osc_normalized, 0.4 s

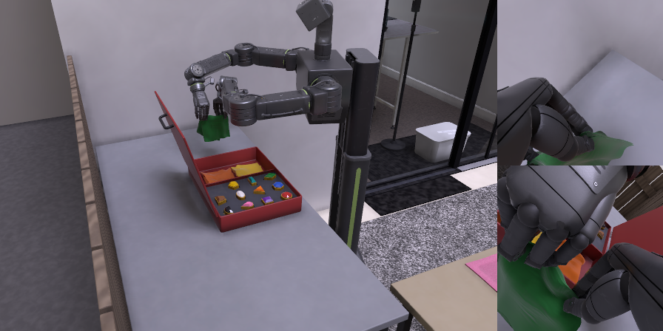R 526 -96 199, 0 2 -100, -29 96 2, 0, tips 13 28 105, 14 42 105, 3 39 105, -11 38 102, -24 40 92. L 441 -118 199, 1 -2 -100, -30 95 -2, 0, tips 9 -26 105, 15 -37 104, 4 -40 105, -11 -39 103, -23 -40 92. Base. Camera 422 1612 951, -4 -86 -51, -100 6 -2

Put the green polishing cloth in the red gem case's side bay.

[-0.007, 0.023, 0.006, 0.000, 0.004, 0.005, 1.00, 0.000, 0.000, 0.000, 0.000, 0.000, 0.000, 0.000, 0.000, 0.000, 0.000, 0.000, 0.000, 0.000, 0.000, 0.000, -0.012, 0.021, 0.000, -0.004, 0.002, 0.019, 1.00, 0.000, 0.000, 0.000, 0.000, 0.000, 0.000, 0.000, 0.000, 0.000, 0.000, 0.000, 0.000, 0.000, 0.000, 0.000, 0.000, 0.000, 0.000]
